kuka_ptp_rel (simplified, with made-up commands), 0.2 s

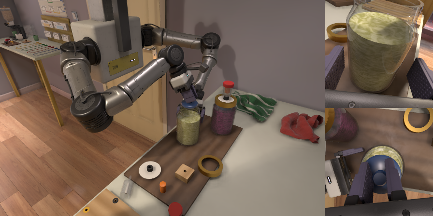R joints 75 30 -65 114 -121 96 56, 535 -81 222, 46 13 -88, 29 -96 1, 21. L joints 87 28 -124 106 -74 -30 -25, 510 -35 95, 37 -92 -11, -93 -37 0, 94. Torso joints 417. Base. Camera 856 -674 595, -52 67 -53, 80 60 -2

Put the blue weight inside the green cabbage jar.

R: PTP_REL {A1 -0.09, A2 -0.13, A3 -0.11, A4 0.08, A5 -0.16, A6 -0.02, A7 0.20}
R: GRIP(12.7)
L: PTP_REL {A1 0.03, A2 0.07, A3 -0.02, A4 0.00, A5 -0.12, A6 0.04, A7 0.10}
